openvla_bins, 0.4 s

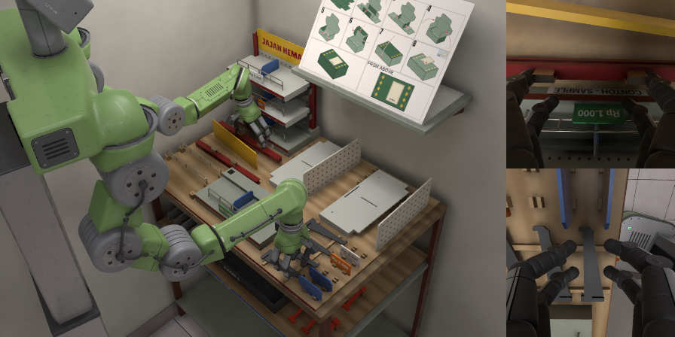R 106 260 1491, 6 77 64, -71 48 -51, 30, tips 18 -23 147, 18 23 147, -18 24 147, -18 -23 147. L 2 -122 1945, 20 66 73, -68 -44 59, 120, tips 18 68 147, 18 -68 147, -18 -49 150, -18 48 150. Base. Camera 2062, -6 -76 -64

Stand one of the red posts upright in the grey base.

128 128 128 128 128 128 62 128 128 128 128 128 128 128 128 128 128 128 128 128 125 126 128 128 128 215 128 128 128 128 129 128 128 129 128 128 127 128 128 128 128
